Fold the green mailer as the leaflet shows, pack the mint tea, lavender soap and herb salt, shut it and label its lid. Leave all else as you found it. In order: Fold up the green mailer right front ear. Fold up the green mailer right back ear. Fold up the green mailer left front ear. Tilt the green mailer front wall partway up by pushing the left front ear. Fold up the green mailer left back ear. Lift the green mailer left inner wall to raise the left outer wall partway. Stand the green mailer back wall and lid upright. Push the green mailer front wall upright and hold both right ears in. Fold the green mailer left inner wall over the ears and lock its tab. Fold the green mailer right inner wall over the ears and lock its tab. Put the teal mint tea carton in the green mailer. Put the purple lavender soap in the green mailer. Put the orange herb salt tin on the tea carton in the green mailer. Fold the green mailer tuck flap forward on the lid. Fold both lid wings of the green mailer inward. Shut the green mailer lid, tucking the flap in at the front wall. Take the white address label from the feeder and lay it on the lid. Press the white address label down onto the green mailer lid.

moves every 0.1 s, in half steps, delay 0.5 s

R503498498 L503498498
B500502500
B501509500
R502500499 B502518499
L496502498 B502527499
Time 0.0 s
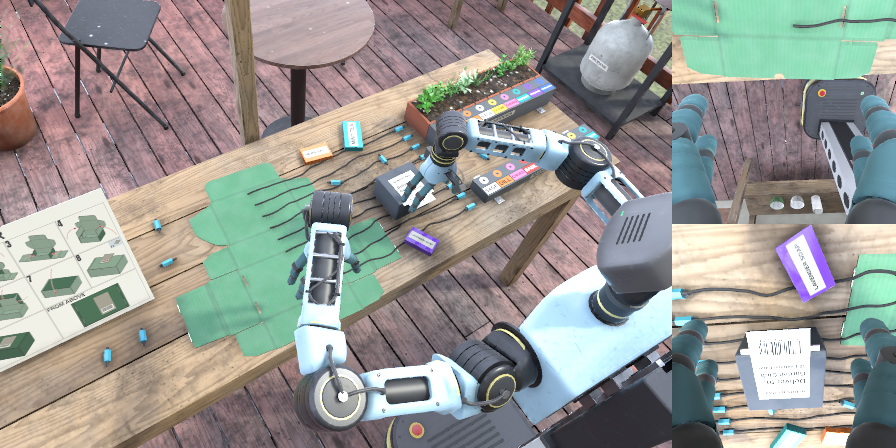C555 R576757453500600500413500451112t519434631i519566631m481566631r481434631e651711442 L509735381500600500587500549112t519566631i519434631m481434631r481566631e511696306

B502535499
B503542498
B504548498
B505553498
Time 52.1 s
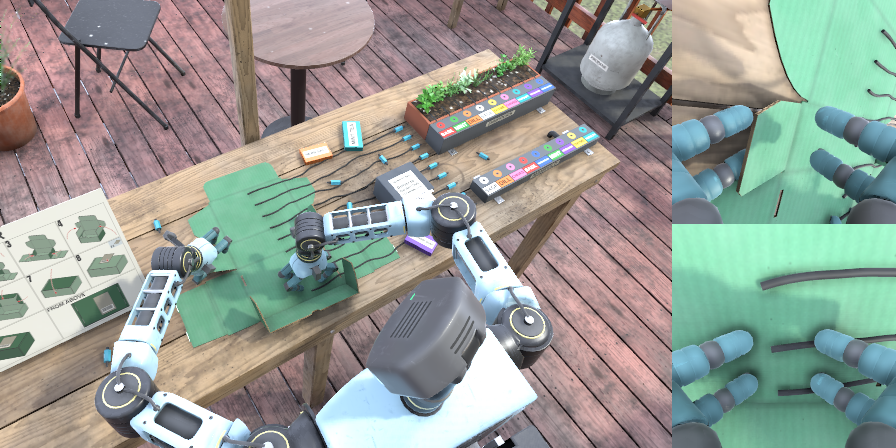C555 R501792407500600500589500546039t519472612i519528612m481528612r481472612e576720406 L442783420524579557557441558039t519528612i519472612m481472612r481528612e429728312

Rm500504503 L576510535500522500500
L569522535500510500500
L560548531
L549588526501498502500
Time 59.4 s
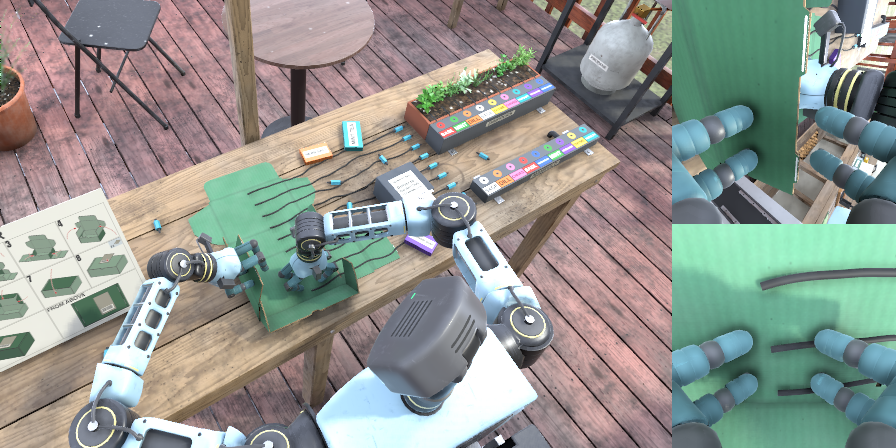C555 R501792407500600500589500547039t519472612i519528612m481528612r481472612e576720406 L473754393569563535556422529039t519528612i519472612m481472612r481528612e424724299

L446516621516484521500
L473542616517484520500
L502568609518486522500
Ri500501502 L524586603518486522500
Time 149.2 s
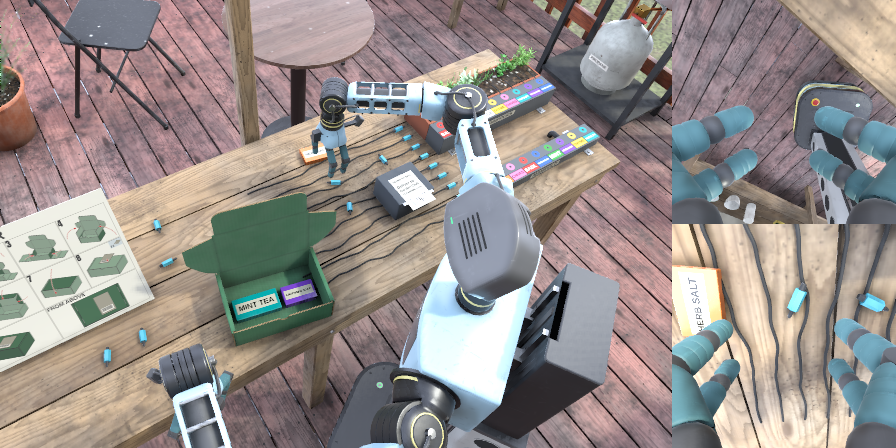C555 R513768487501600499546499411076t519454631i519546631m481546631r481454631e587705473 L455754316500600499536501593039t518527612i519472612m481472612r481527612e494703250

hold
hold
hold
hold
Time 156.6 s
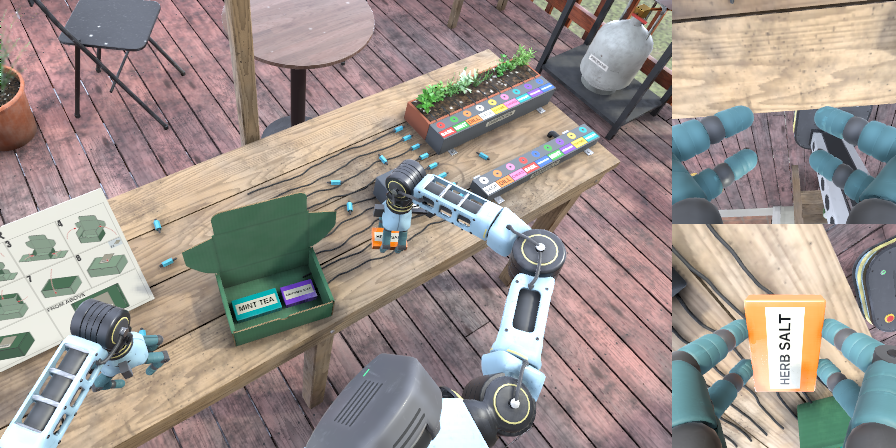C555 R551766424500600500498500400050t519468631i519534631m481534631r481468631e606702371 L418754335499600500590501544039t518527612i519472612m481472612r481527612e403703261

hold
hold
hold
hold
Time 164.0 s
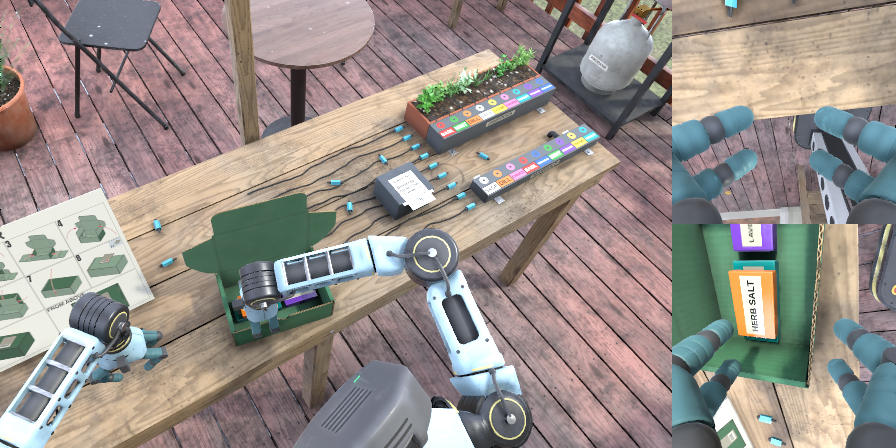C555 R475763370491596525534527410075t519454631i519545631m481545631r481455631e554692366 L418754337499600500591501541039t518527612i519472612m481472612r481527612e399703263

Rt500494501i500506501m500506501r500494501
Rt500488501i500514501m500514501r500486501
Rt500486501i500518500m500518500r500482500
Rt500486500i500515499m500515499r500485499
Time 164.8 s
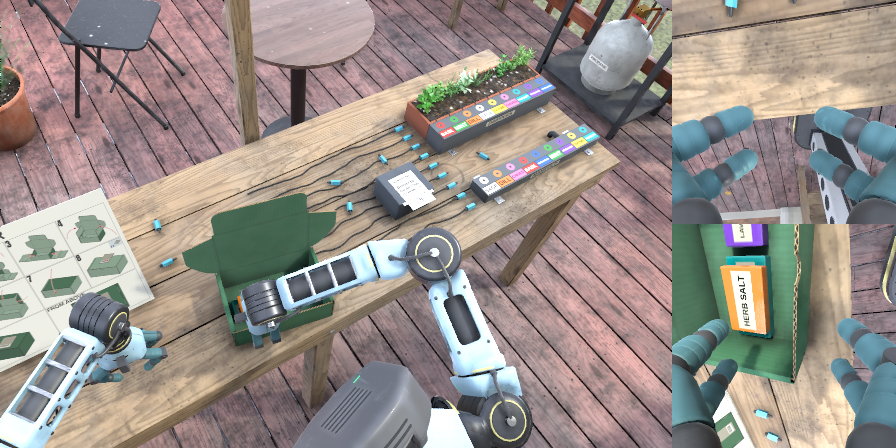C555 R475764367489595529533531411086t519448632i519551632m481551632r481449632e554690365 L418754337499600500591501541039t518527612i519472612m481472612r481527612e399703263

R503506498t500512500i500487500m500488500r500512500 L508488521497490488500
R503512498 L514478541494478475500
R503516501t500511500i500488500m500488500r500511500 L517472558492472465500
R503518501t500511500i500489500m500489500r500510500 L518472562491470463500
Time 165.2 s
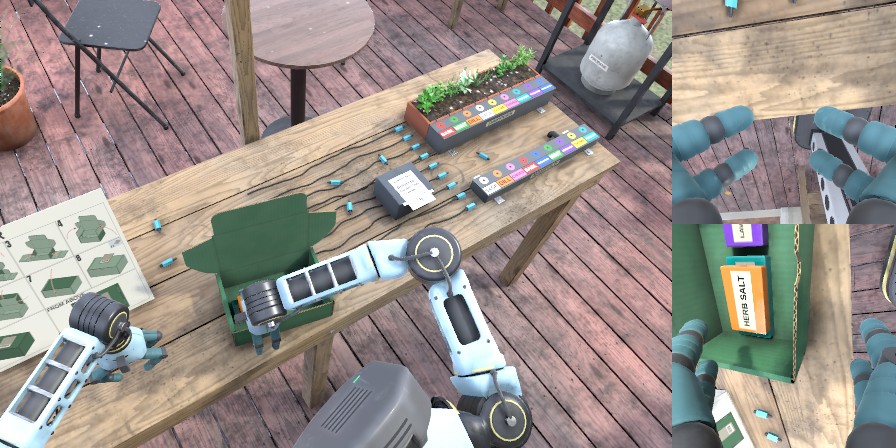C555 R475764367489595529533531411112t519435631i519566631m481565631r481434631e554690365 L418754337499600500591501541039t518527612i519472612m481472612r481527612e399703263

R502518499t500511497i500489497m500489498r500511499 L519470561493468462500
R502518496502498499500t500511493i500489493m500489493r500511496 L519470561493468462500
R502516496t500514485i500487486m500487487r500511490 L519470561493468462500
R503516498t500515483i500484483m500483483r500517482 L519472561493470462500
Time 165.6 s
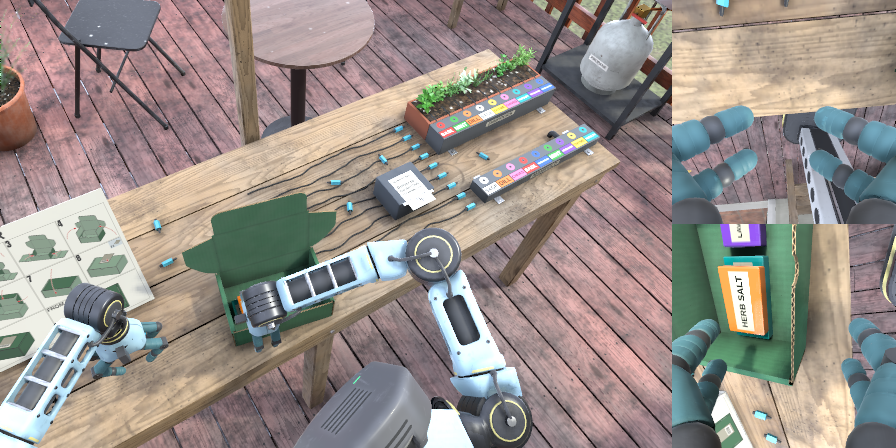C555 R476765367489595529533531411094t519445631i519555631m481556631r481444632e554691365 L419752341508600497587494548039t518527612i519472612m481472612r481527612e399702266

R503516501t500510489m500487486r500515484 L519472561491470463500
R503516501t500502500i500494498m500494498r500507497 L521472560491468463500
R502514499t500502498i500497497m500497496r500503496 L521472560493468462500
R503514498t500504497i500495498m500496498r500504498 L520472558493468462500
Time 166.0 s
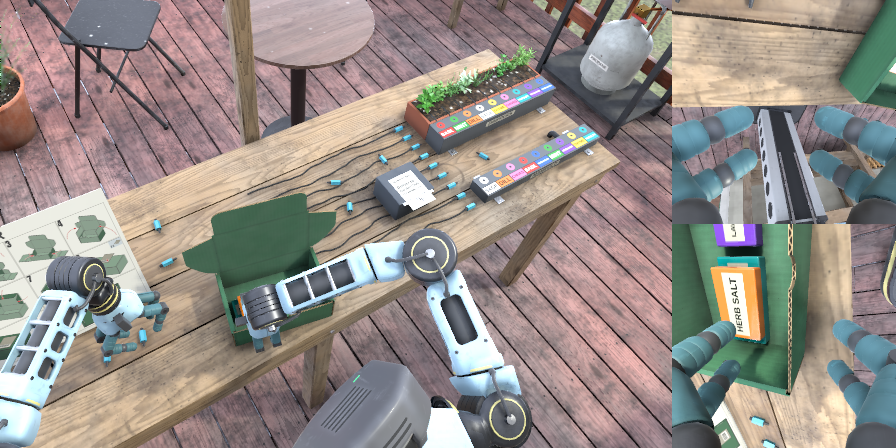C555 R476768367489595529534531411068t519458627i519543627m481543628r481456630e554692365 L422747352532595496573478564039t518527612i519472612m481472612r481527612e401700277

R502512496t500510494i500487494m500488494r500512494 L520472558493468462500
R503512498t500501499i500499499m500499499r500500499 L520472558491468463500
R502512499t500498500i500503499m500503499r500498498 L520472558491468463500
R502514499 L520472558493468462500
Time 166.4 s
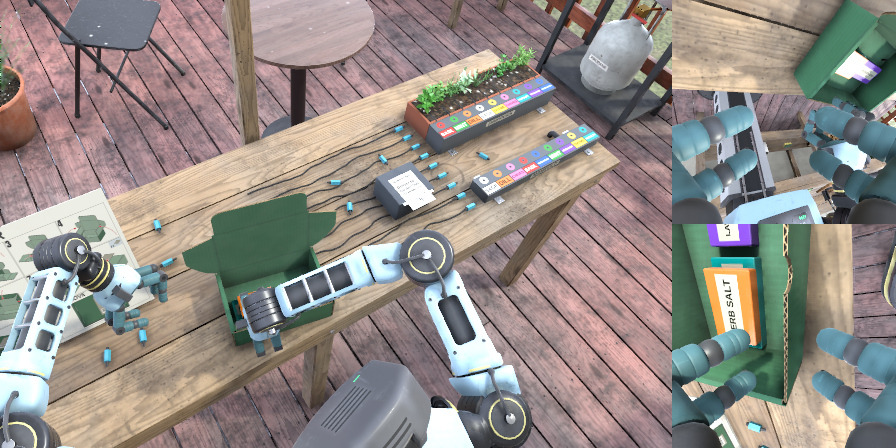C555 R476772368489595529534531411044t519470616i519529615m481529615r481470617e553693366 L426742363553585499554468578039t518527612i519472612m481472612r481527612e404700287

R503514498i500504500 L520472558493468462500
R503514498m500501500 L520472558493468462500
R503512498 L523472559493468462500
R502512499 L524474558493470462500
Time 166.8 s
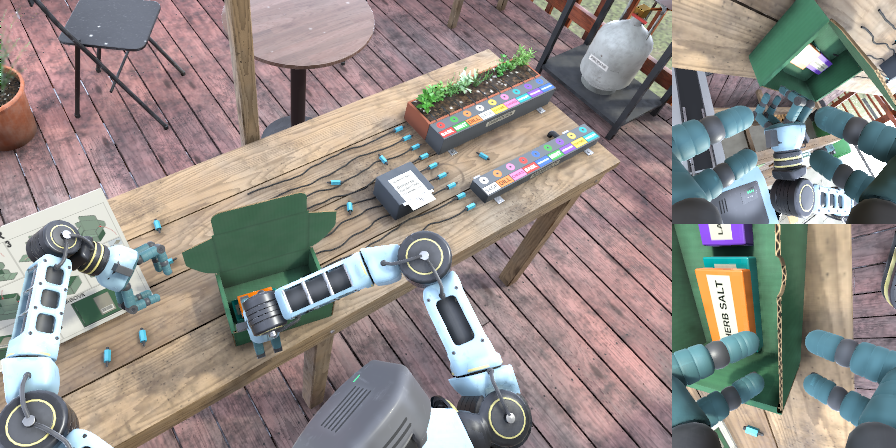C555 R476774367489595529534531411031t519476611i519523612m481523612r481476613e552695366 L429737374570571506530463588039t518527612i519472612m481472612r481527612e407703295

R502512499 L532478558492472465500
R502512499 L542488556493474469500
R503512498 L557502549496480479500e511514514
R503512498 L566514537e508510514
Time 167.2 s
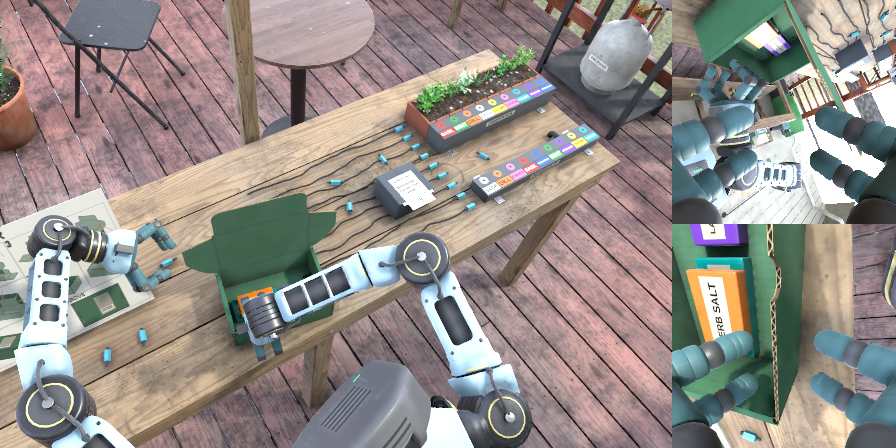C555 R476777367489595529534531411039t519473612i519528612m481528612r481472612e552696366 L432732385583554518504464593039t518527612i519472612m481472612r481527612e410706301

R503508498 L550514520500496496500
hold
hold
R502500499 L505500497
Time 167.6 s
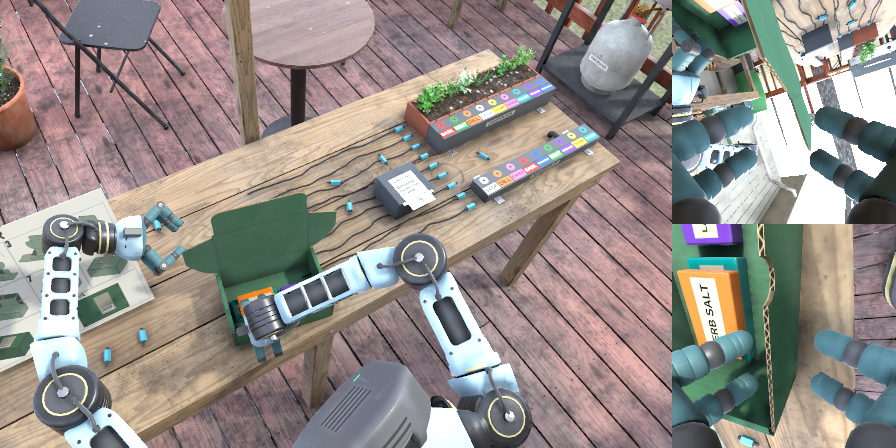C555 R476779367489595529534531411039t519473612i519528612m481528612r481472612e551697366 L438729396588537530481470594039t518527612i519472612m481472612r481527612e414709306

hold
hold
hold
hold
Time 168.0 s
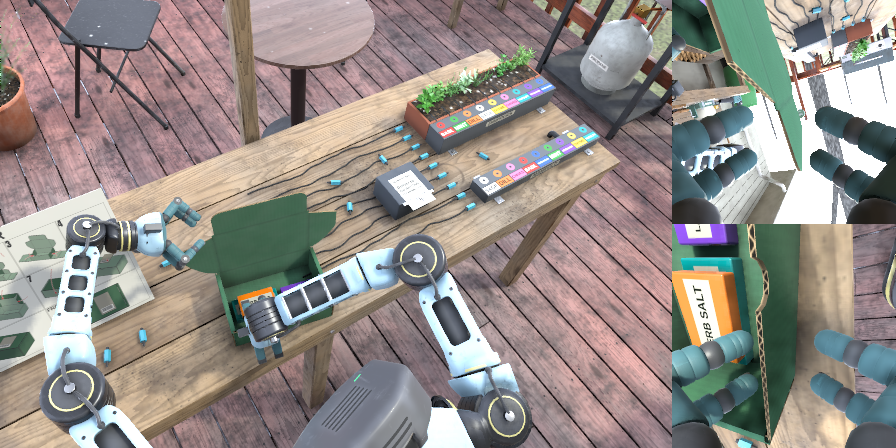C555 R476780367489595529534531411039t519473612i519528612m481528612r481472612e551698366 L445731400588534532478471593039t518527612i519472612m481472612r481527612e415710307

hold
L505496497
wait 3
R507502489 L533504508
R509506480 L563508517504500502500
R509506480 L579508521512504504500
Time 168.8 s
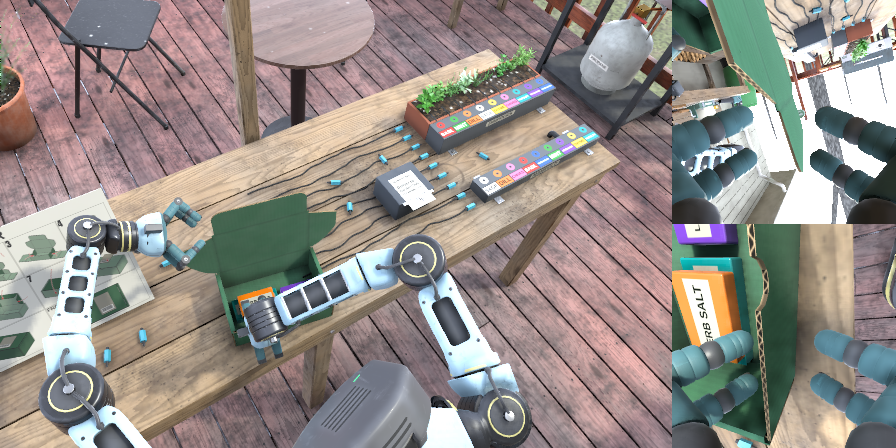C555 R476780367489595529534531411039t519473612i519528612m481528612r481472612e551698366 L446731400588534532478471593039t518527612i519472612m481472612r481527612e415710307

R507502489498502501500 L574506520524510508500
L551504510537518514500
L531502500548524520500
R502500499500500500500 L516500492551530525500
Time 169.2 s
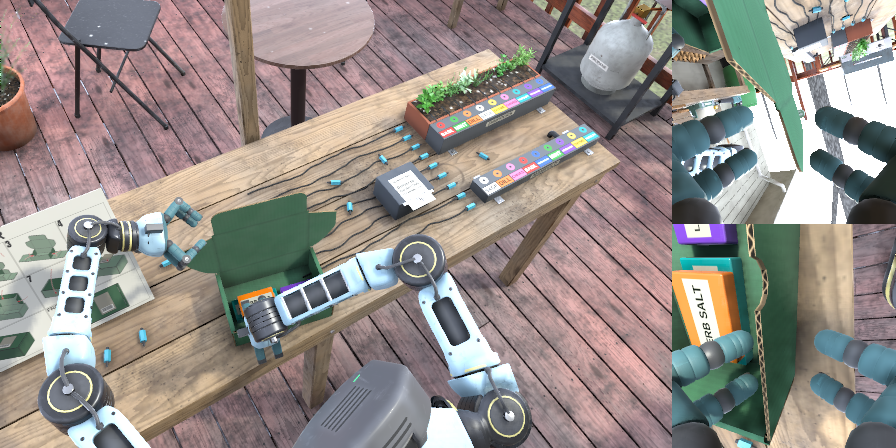C555 R476781367489595529534531411039t519473612i519528612m481528612r481472612e551698366 L447731400588534532477471593039t518527612i519472612m481472612r481527612e415710307

L512502485550534530500
L513502483547534534500
L515506483545534538500
L515508483545528542500
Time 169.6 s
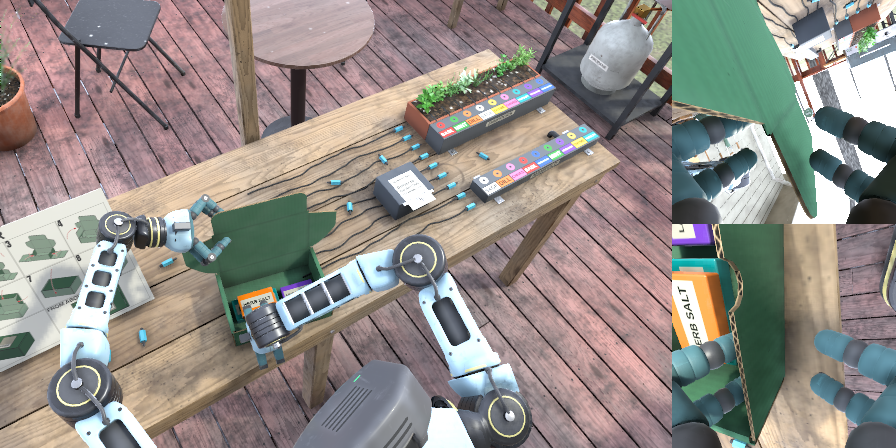C555 R477781365489595529533531411039t519473612i519528612m481528612r481472612e551698366 L459732404588535531484459590039t518527612i519472612m481472612r481527612e417712310

L515512486546524547500e488474484
L513516487545518550500e481466477
L512518490545512552500i500502498e477468472
Rt500499501 L512520490546506554500e473470465
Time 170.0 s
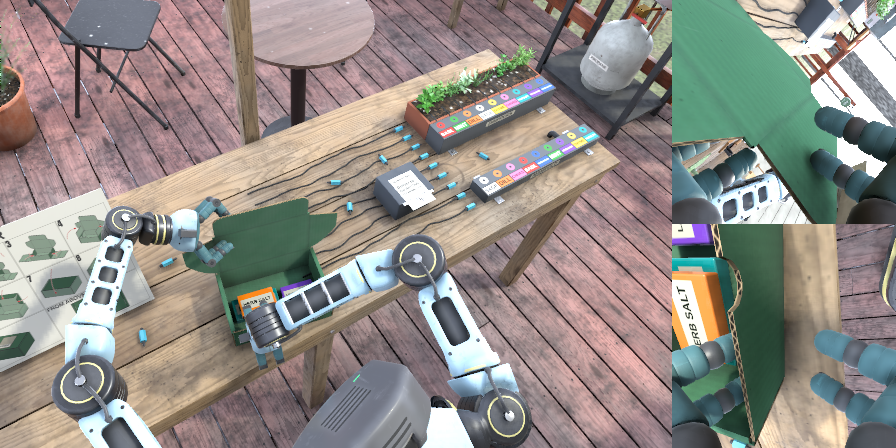C555 R477781365489595529533531411039t519473612i519528612m481528612r481472612e551698366 L461733402588541526509433574039t518527612i519472612m481472612r481528612e418711311

L512520493547502553500e473474460
L510520494552498550500e471474454
L508520495555498546500r500501501
Rt500501499 L507518493557498542500
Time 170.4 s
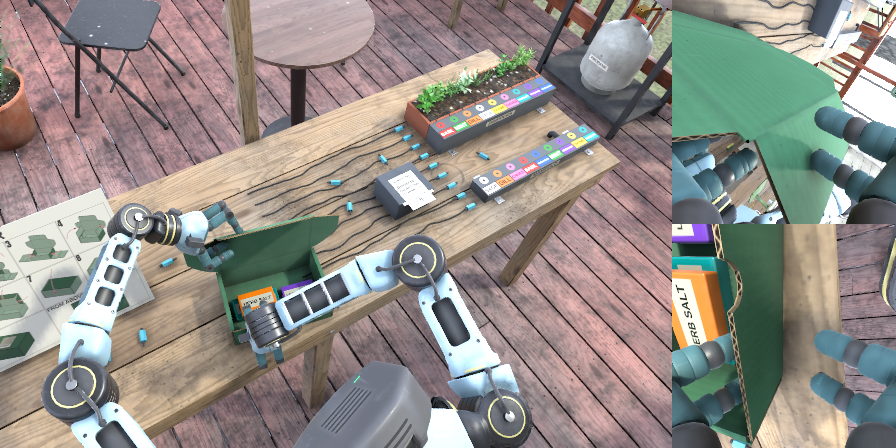C555 R477781364489595529533531411039t519472612i519528612m481528612r481472612e551698366 L463735399579556526537423551040t518527612i519471613m481472612r481528612e416707308

R502498499 L506516494556500536500
L506512494540502522500i500499501
L507506496521502511500
Lr500499499
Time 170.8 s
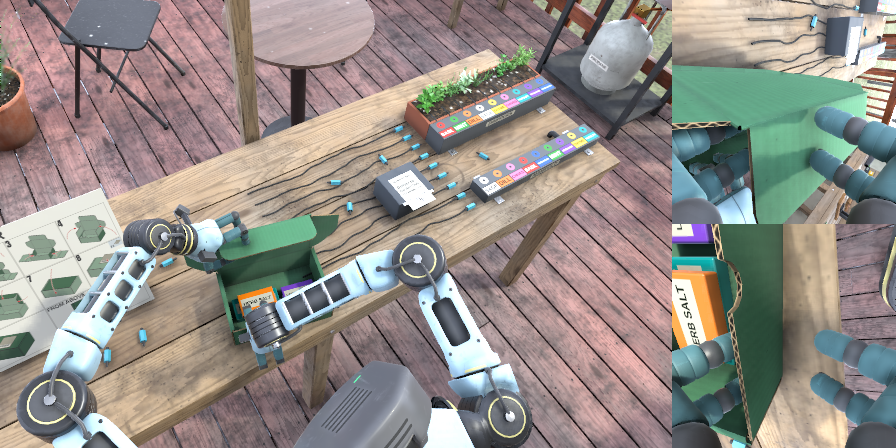C555 R477781364489595529533531411040t519471613i519528612m481528612r481472612e551698366 L464738398560568542562427529038t518527612i519473611m481472612r481528612e411702301

L504502500i500499501
Li500499501
L496500498497500499500r500499499
L467494485483500492500
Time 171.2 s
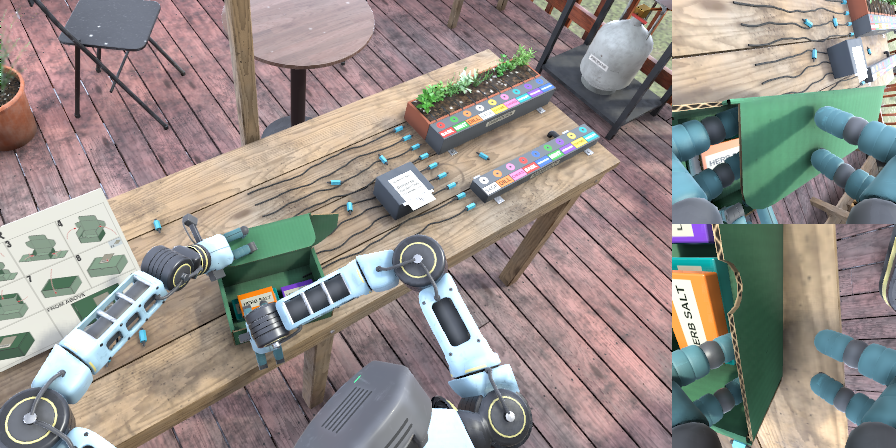C555 R477781365489595529533531411039t519472612i519528612m481528612r481472612e551698366 L464741398545563564577436508038t518527612i519473611m481472612r481529613e407699294

R503494501 L434484470467502481500i500499501
R498470508500502500500 L406474455455504474500
R497442518502500499500 L397466449452508473500r500499499
R519424523503484498500 L407466457464524487500
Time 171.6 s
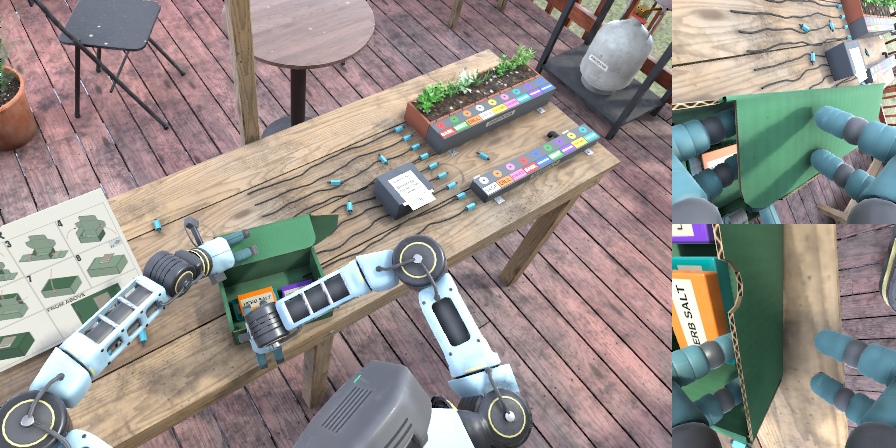C555 R477781365489595529533531411039t519472612i519528612m481528612r481472612e551698366 L464741398545561565578437506038t518527612i519473612m481472612r481528612e407699293

R550422523507464496500 L425470471479542504500r500499499
R581436520508444495500 L453480489496556519500i500500499
R599452518510432494500 L475486502505562527500r500500501e540482567
R603464518511426491500 L484492508513564532500
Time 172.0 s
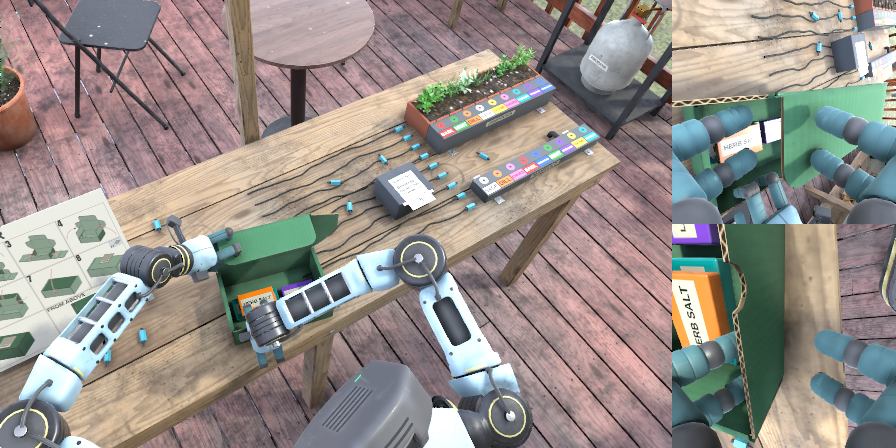C555 R477780365489595529533531411039t519472612i519528612m481528612r481472612e551698366 L455739394550567555572433515039t518527612i519472613m481472612r481528612e405701290

R598468521511424491500e626484497 L486494508517566534500
R589470525512424490500 L486496508518566533500
R579470528512424490500 L486496508520566535500
R571470534512424490500 L488496510520564535500
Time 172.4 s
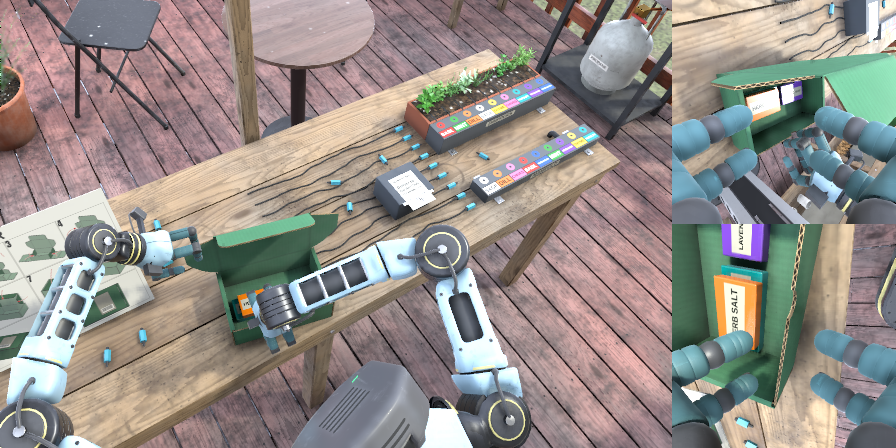C555 R483767369486594530548533419039t519472612i519528612m481528612r481472612e562691368 L441734388560573533575434510039t518527612i519472613m481472612r481527611e406702293

R564470538511424491500 L489496509520564535500
R555470543511424491500 L488496507518564533500
R549468545512424493500 L488496507518566533500
R544468548514424492500 L487496506520566535500
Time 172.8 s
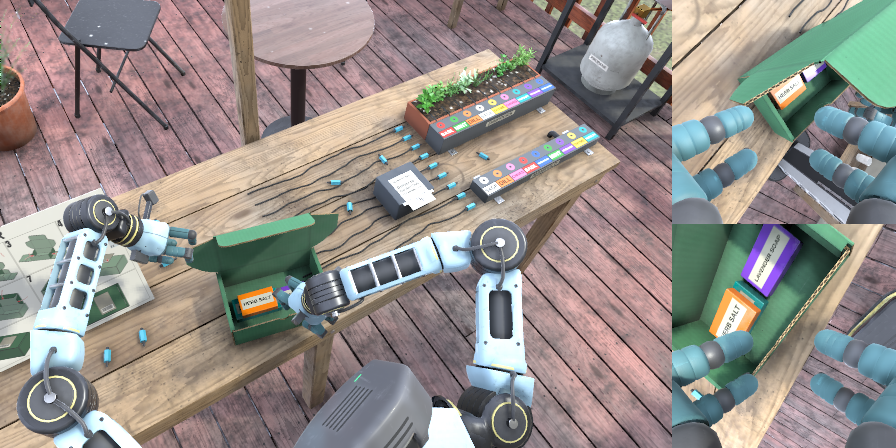C555 R499761373477593528580534451039t519472612i519528612m481528612r481472612e584687368 L437734389555582517583451473039t518527612i519472612m481472612r481527612e414699304

R542468549514424492500e540514484 L491500508520564535500
R540470548512424490500e529512489 L507510512517558532500
R538468549512424490500e519508493 L524522516513548525500
R536468550512424493500e508508497 L524522511508530516500
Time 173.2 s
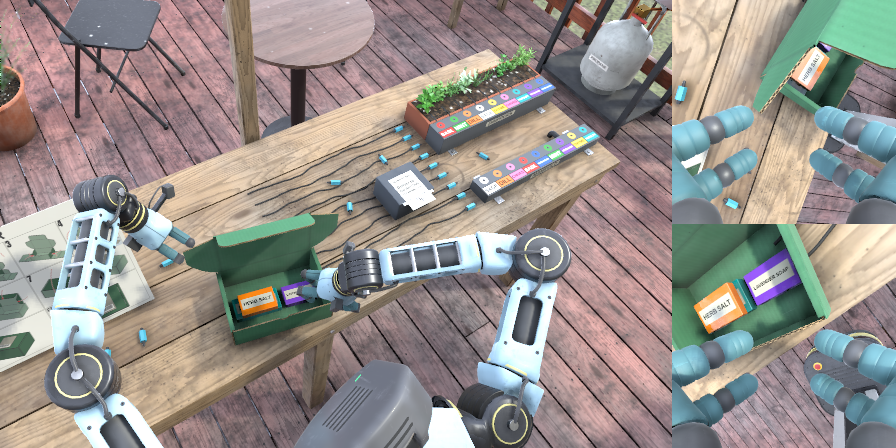C555 R511756380470593522595532494039t519472612i519528612m481528612r481472612e602690364 L435733391542590508573472437039t518527612i519473612m481472612r481527612e421697311

R535470551512424493500 L515514505
R530468552512424493500
R522468554514422492500
R516468559514422492500
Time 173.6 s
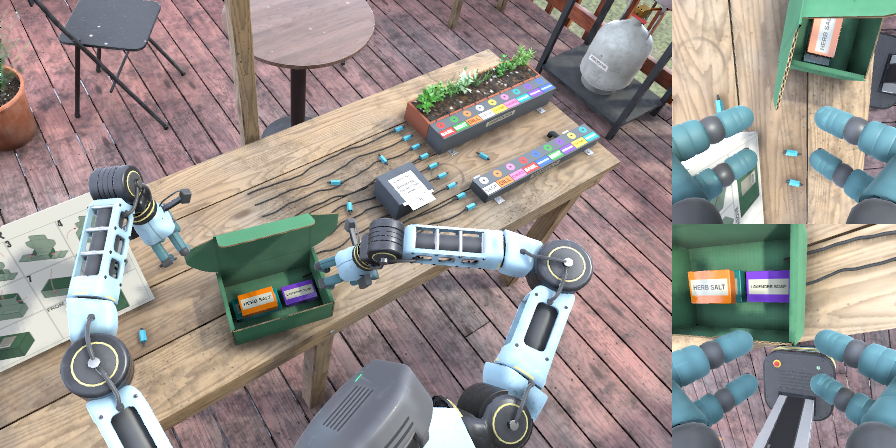C555 R518751388467593514588526539039t519472612i519528612m481528612r481472612e610693361 L433734393525597506547493412039t518527612i519473612m481472612r481527612e425695314

R508470561514424492500
R499468567514424492500
R490468570514424492500
R482468573514424492500
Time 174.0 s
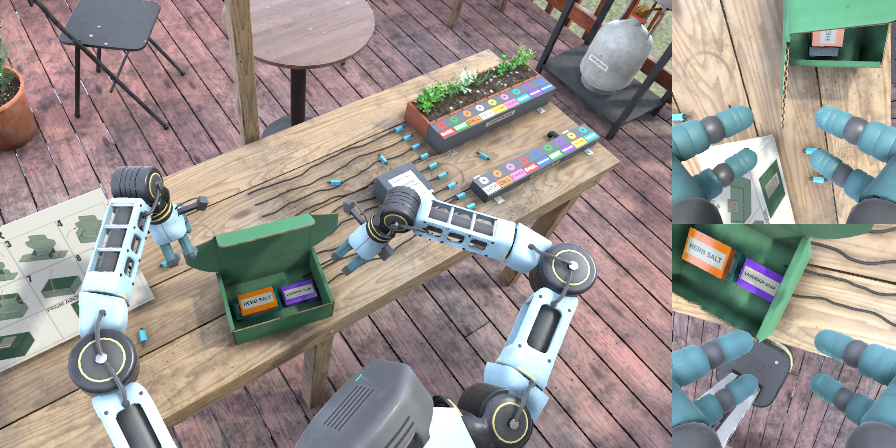C555 R524745397466594505563519576039t519472612i519528612m481528612r481472612e612695361 L436737395519598506535499406039t518527612i519473612m481472612r481527612e427695316

R473472574514426492500
R457486560514434492500
R445504544512444493500
R456510523508464495500
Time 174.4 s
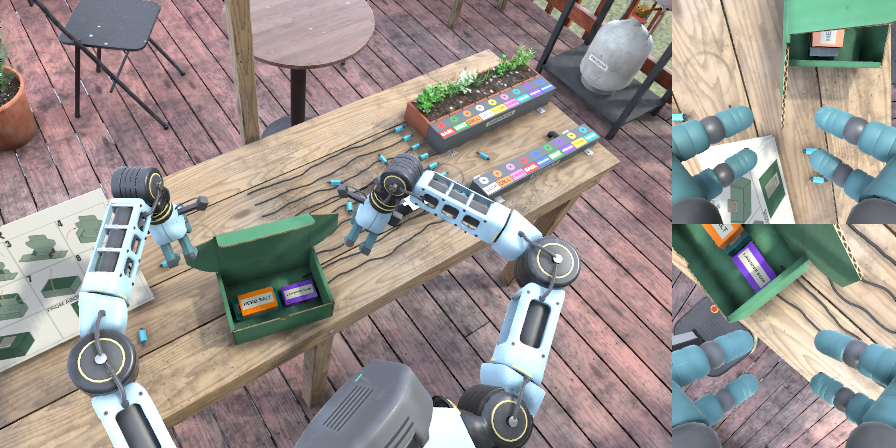C555 R526740408471596497522510597039t519472612i519528612m481528612r481472612e604695365 L436737395519598506535499406039t518527612i519473612m481472612r481527612e427695316

hold
hold
hold
hold
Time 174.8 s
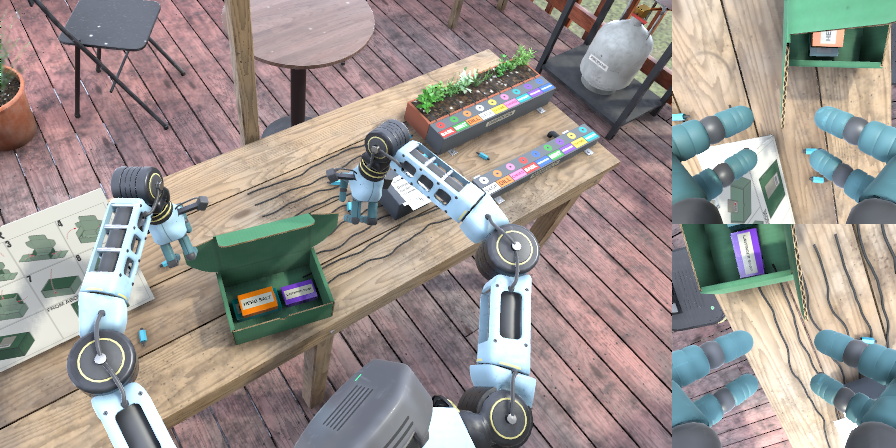C555 R522735421478597491478504598039t519473612i519528612m481528612r481472612e586694370 L436737395519598506535499406039t518527612i519473612m481472612r481527612e427695315

hold
hold
R498500497 L498500497
hold
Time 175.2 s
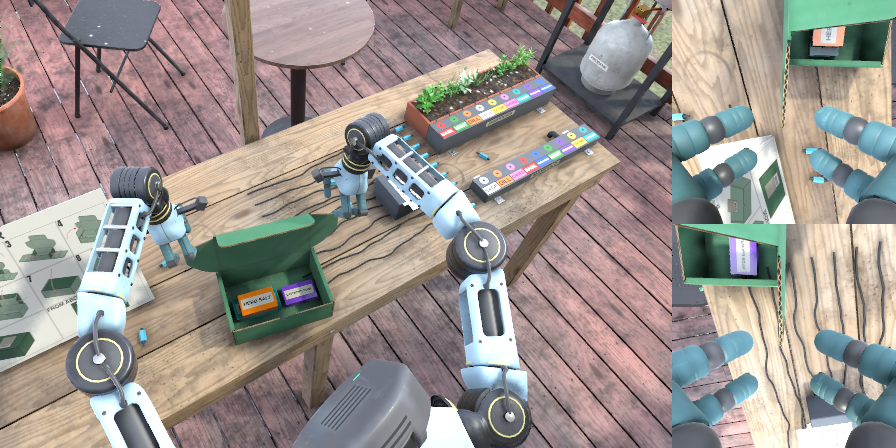C555 R516737425481598491463501593039t519473612i519528612m481528612r481472612e576695371 L436737395519598506535499406039t518527612i519473612m481472612r481527612e426695315

hold
L500500496
hold
hold
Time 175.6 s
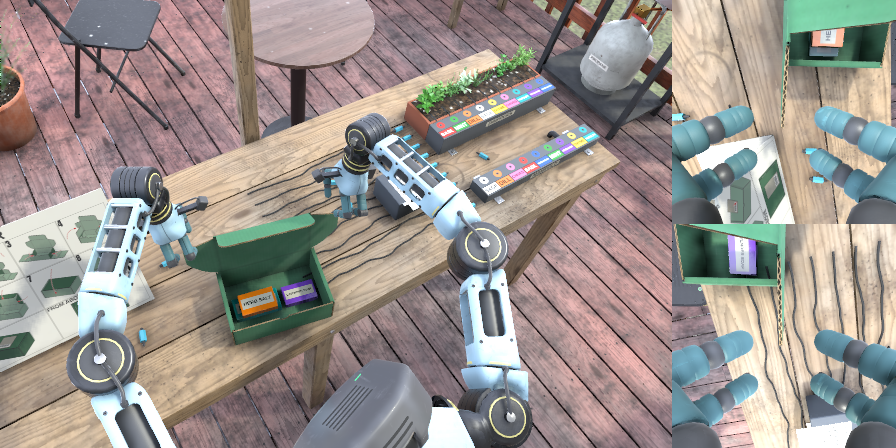C555 R516737425481598492463501593039t519473612i519528612m481528612r481472612e576695371 L436737395519598506535499406039t518527612i519473612m481472612r481527612e427695315

hold
R499518494497502499500t500503498i500497498m500497498r500503498 L499518498499502498500t500497497i500503497m500502497r500498497
R497536495 L498536497
R497550495497502499500t500503498i500497498m500497498r500503498 L498550497499502498500i500503498m500503498
R500552496t500503499i500497499m500497499r500503499e503518505 L498554497t500496499i500504499m500504498r500497498
R501554494t500503499i500497499m500497499r500503499e505516504 L500554496t500495500i500505500m500504499r500496499
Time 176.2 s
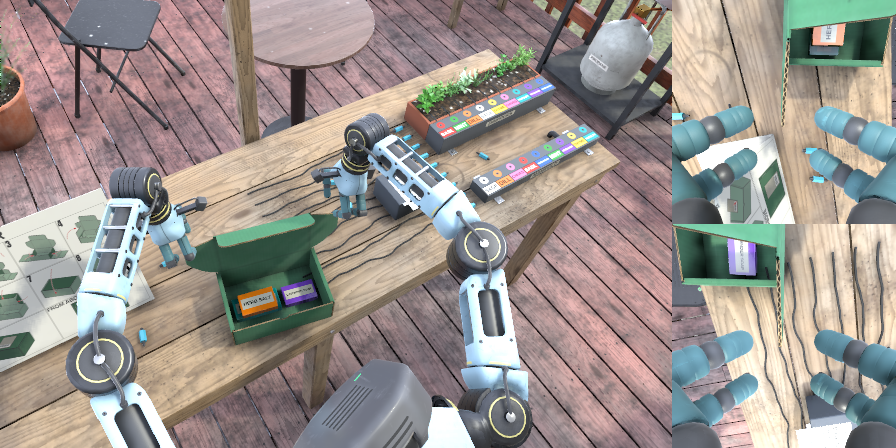C555 R516737425481598492464501593039t519473612i519528612m481528612r481472612e575695371 L435737395519598506535499406039t518527612i519473612m481472612r481527612e426695315

R503550493t500506499i500497499m500497499r500504499 L503550493t500495500i500505500m500504499r500496499
R503534493500504500500i500494499m500494499r500506499 L503534493498496501500t500495500i500505500m500505500r500495500
R503516493499508498500t500505500 L503516493497492502500t500495500i500505500m500505500r500495500
R504504491501512497500t500505500i500495500m500495500r500505500 L504504491497488502500t500495500i500505500m500505500r500495500
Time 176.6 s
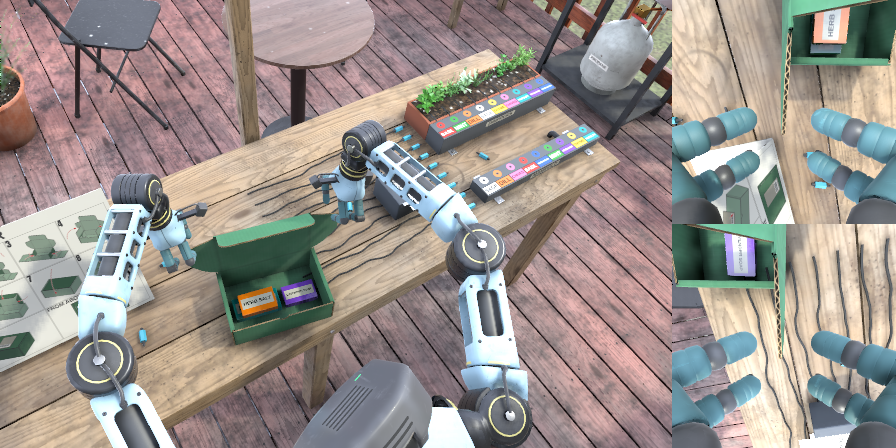C555 R515743424482598490464503593033t519476610i519525610m481525610r481475610e575697371 L435743395520598505534498406033t518525609i519475609m481475610r481525610e426697315

R504500488500516496500t500505500i500495500m500495500r500505500 L504500488495486503500t500495500i500505500m500505500r500495500
R505498485499520494500t500505500i500495500m500495500r500505500 L505498485495482503500t500495500i500505500m500505500r500495500
R505498485497522492500t500505500i500495500m500495500r500505500 L507498484493478504500t500495500i500505500m500505500r500495500
R505498482496524490500t500505500i500495500m500495500r500505500 L508498483493476504500t500495500i500505500m500505500r500495500e499490498
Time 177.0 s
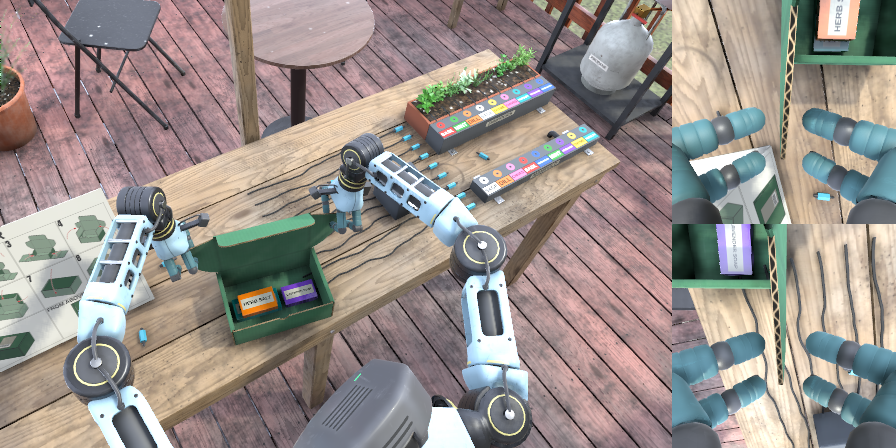C555 R516751424482598490466503594023t519481609i519521609m481521609r481480609e577699372 L435751394520598505535497406021t518518609i519481609m481480609r481521609e424701315

R504498481495526492500t500505500i500495500m500495500r500505500 L508498483490474504500t500495500i500501500m500505500r500495500e503488498
R505498478495530492500t500505500i500495500m500495500r500505500 L510498482490470504500t500495500i500499500m500505500r500495500
R504498476494532490500t500505500i500495500m500495500r500505500 L513498480488468503500t500496500m500505500r500495500
R502498473488538489500t500502500i500501500m500495500r500505500 L517498478484464501500m500505500r500495500
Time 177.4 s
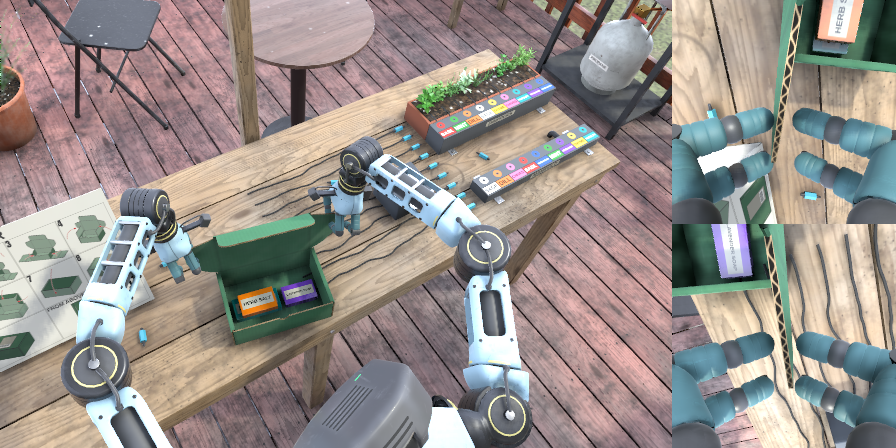C555 R516751422484598491475504597011t519487609i519515609m481515609r481485609e579699372 L436751393518598503544495410009t518512609i519486609m481485609r481515609e423701314

R498498471481542488500i500499499m500499500r500501500 L519498478476458496500t500500499i500501499m500501500r500499500
R496498467472550489500t500503497i500494496m500497497r500503497 L526498477470450490500t500498498i500506496m500503497r500497497
R493498462466558491500t500505495i500489492m500493493r500507493 L530498476468442487500t500496496i500511493m500507494r500493494
R487498456463566497500t500507494i500487491m500491492r500509492 L537498477470436479500t500494495i500513491m500509492r500491492
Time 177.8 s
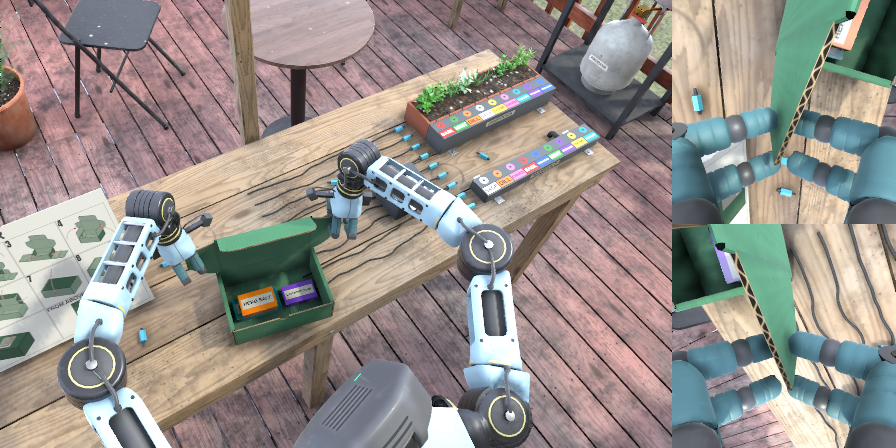C555 R517751419488599491492508599001t519493609i519510609m481509609r481491609e580698371 L437751390515599501558492419002t518506609i519488609m481491609r481509609e422699313

R480498453462572503500t500506495 L543498478473430472500i500512492
R475498457464574511500 L548498482480426468500t500494496
R470500460468576517500i500489493e549514500 L548498486487424468500i500511493
R466500465473578521500e563510496 L548500494494422468500
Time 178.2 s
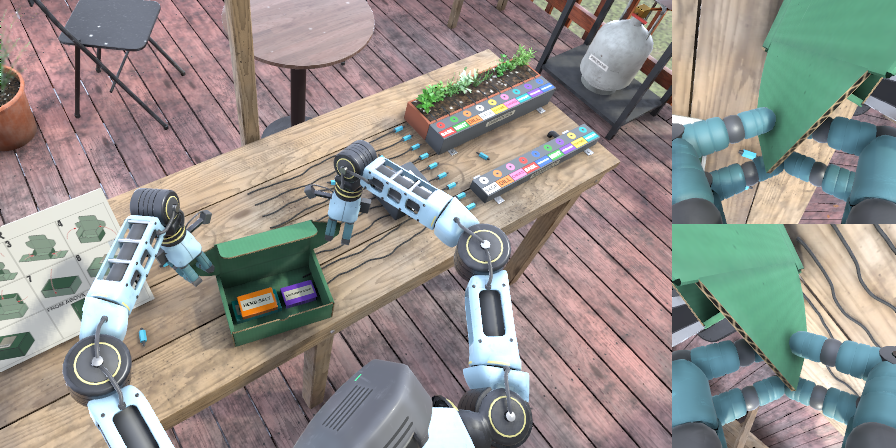C555 R517751414491598482520520596001t519494609i519511609m481507608r481494608e579697371 L440751387519598491577479440002t518505608i519487609m481494608r481507608e424698314

R462500470479578523500e569506490 L547500499498422471500
R460500473484578524500 L545500505504422472500e452504443
R458500482487578525500 L544500510506424472500
R461500487489570524500t500508493 L539500513508430476500
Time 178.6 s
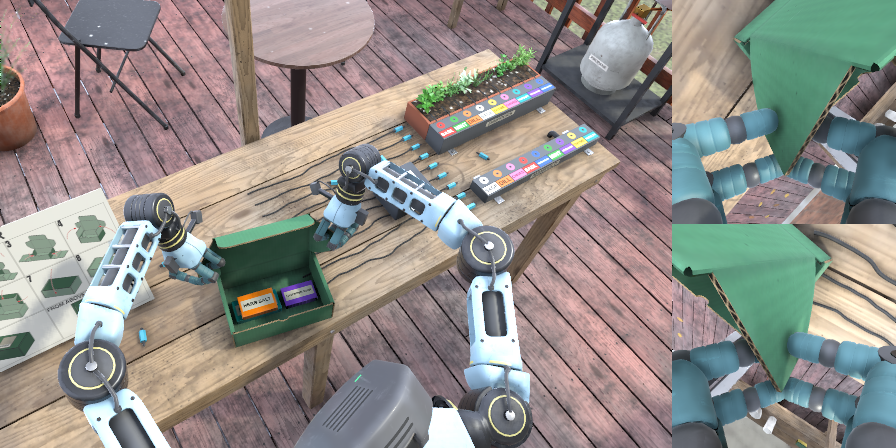C555 R513750407477592468556539573000t519494609i519510608m481506607r481495607e581699372 L448750383538592490590460480000t519505608i519489608m481495607r481506607e422701313

R468500490493560523500 L534500512511440479500t500492493i500510494
R481504488504538518500 L525506503516462488500
R496512482518520517500i500490495 L517514489522482498500
R506524472535506518500 L513526475537496510500
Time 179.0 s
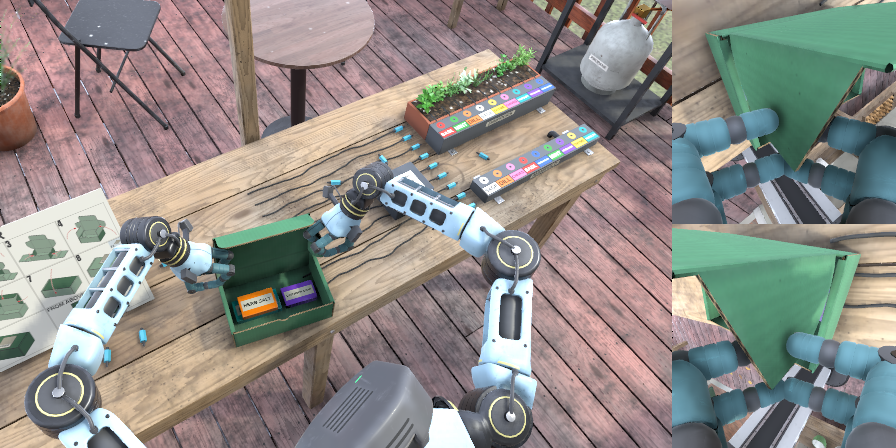C555 R506750402452584475576554536001t519492610i519509608m481506607r481495607e592700370 L456750384553584511582446521001t519506610i519489608m481495607r481506607e413702304

R513536464548502520500 L514536465548500517500t500491492i500510496
R514542463555500520500 L514544463557500519500
R513546464556498522500t500510491i500491496 L513548464558502518500
R508546467552496522500e540534482 L511548469556502517500
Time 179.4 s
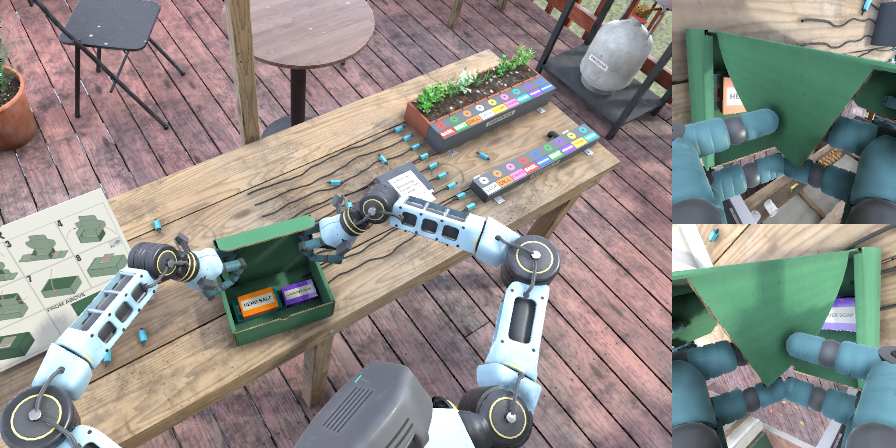C555 R500751400437578492577563510002t519492610i519509608m481506607r481495607e601700368 L461750386553577534566437541002t519507610i519489607m481495607r481506607e408702296

R505542471546496521500 L512546474549504514500t500490491i500509497
R503530479533498515500 L512532481534504509500e490538476
R500514488520498509500 L507518489519502504500
R500502496
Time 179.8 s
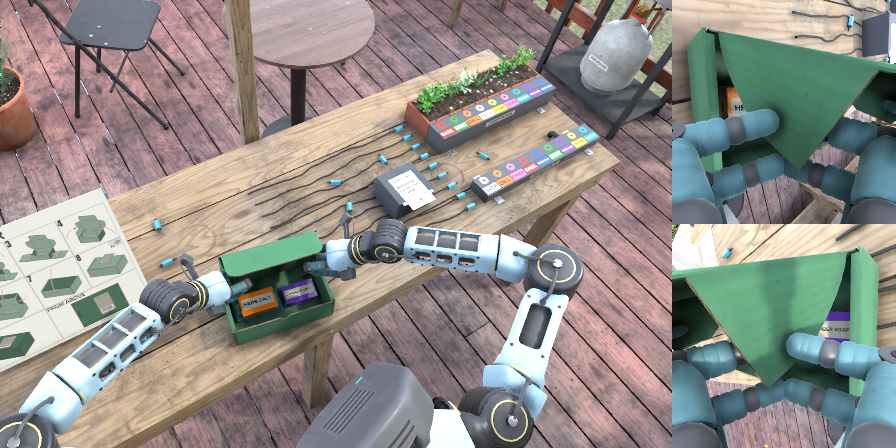C555 R503757396430570515571565527002t519491610i519509608m481506607r481495607e610700363 L463756381545570556572435524001t519507610i519489607m481495607r481506607e403702286

hold
hold
R500496500i500492497m500493495r500506495
R502496499t500504496i500496499m500497498r500503498
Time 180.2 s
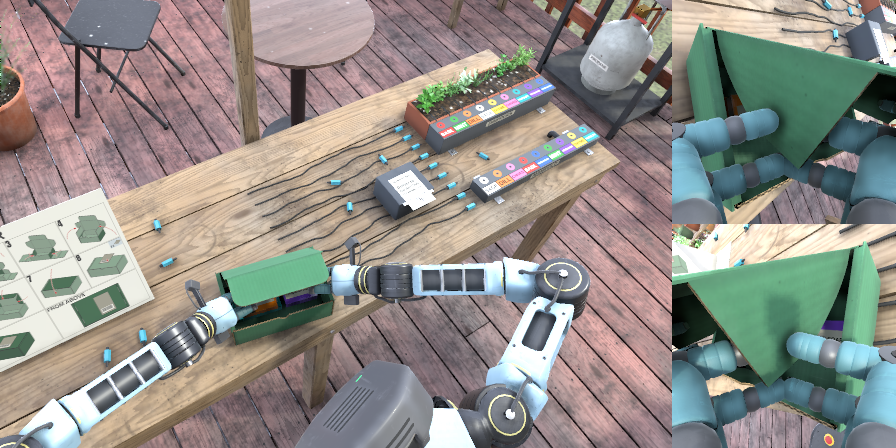C555 R504763392423557530564563544002t519492610i519510608m481506607r481495607e617708360 L465763378540556572578437506002t519507610i519489607m481495607r481506607e400708279

R504496500t500499500i500501500m500501500r500499500 Lt500490490i500508498
R508498497t500497500i500503500m500503500r500497500
R513498494t500495500i500505500m500504500r500496500
R517498485t500487499i500513501m500512501r500487501
R524500466t500483502i500523507m500519504r500481504
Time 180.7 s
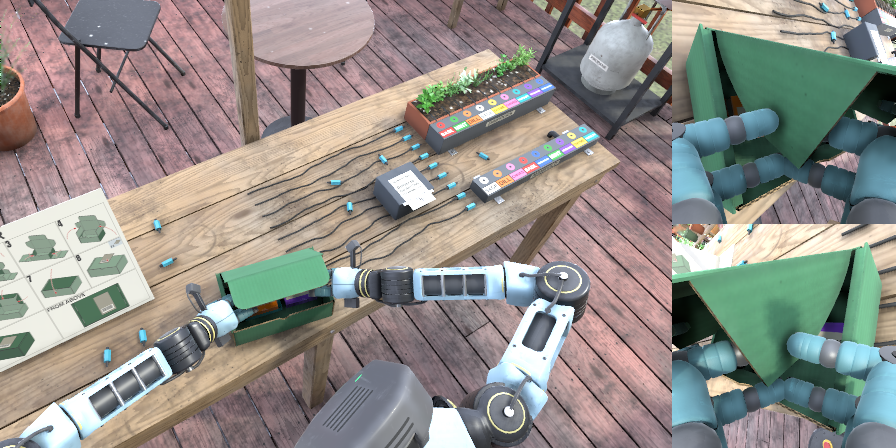C555 R504763391423555531563563546002t519492610i519510608m481506607r481495607e618710360 L465763378540555573578437505002t519507610i519489607m481495607r481506607e400709278

R536500452499498498500i500524507m500517504r500483504
R560498460491494496500i500518506m500511503r500489503
R582494484481492493500i500501499
R590482512469500489500i500497497e554494440 Lt500489489i500508499
